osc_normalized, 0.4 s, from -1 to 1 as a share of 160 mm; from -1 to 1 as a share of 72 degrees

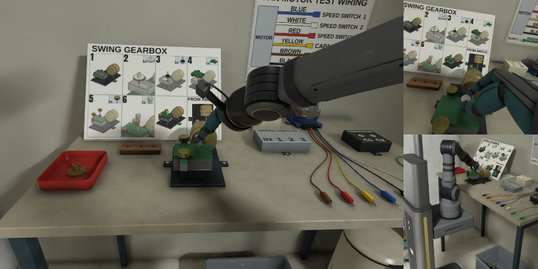R 429 283 957, 22 57 -80, 95 -30 4, 4, tips 13 28 104, 13 51 105, 5 38 53. Base. Camera -33 319 1179, 90 -8 -42, -7 -100 4

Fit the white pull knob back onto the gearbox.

[-0.006, -0.012, -0.056, -0.004, -0.006, -0.001, 1.00, 0.000, 0.000, 0.000, 0.000, 0.000, 0.000, 0.000, 0.000, 0.000, 0.000, 0.000, 0.000]
